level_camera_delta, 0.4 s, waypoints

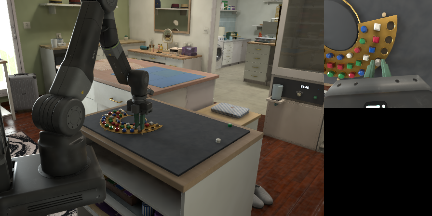R -95 493 1146, 0 100 -1, 88 0 -47, 18. Base. Camera 533, 1 33 94, 100 -2 0

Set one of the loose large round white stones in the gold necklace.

R500513499500500500482 B500500500
